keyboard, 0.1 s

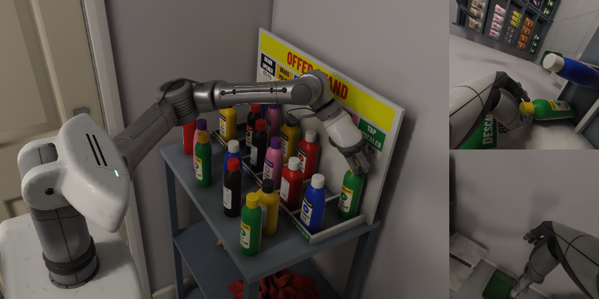R 388 391 165, 0 100 0, 89 0 45, 104, tips 9 -10 133, 25 112 135, 7 113 135, -11 113 131. L 336 650 853, 49 86 14, -30 1 95, 22, tips 15 -31 134, 26 -69 135, 6 -70 135, -11 -46 60. Base. Camera 826, 0 58 82, 100 0 0

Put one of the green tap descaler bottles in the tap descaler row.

L> x14 thumb -1 14 5 index 1 -7 2 middle 0 -7 3
